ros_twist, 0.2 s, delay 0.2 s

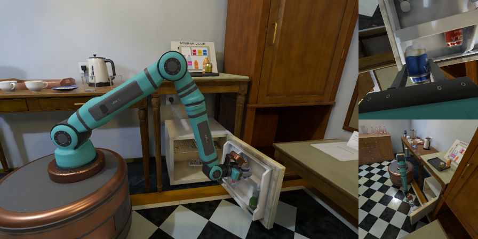R 821 -498 389, 93 -29 -23, 30 96 0, 51. Base. Camera 18 -961 967, 56 77 -31, 81 -59 0

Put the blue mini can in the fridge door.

twist: {linear: {x: 0.078, y: -0.024, z: -0.011}, angular: {x: 0.00, y: 0.00, z: 0.00}}
gripper: {position: 0.047}
cmd_vel: {linear: {x: 0.000, y: 0.000}, angular: {z: 0.00}}
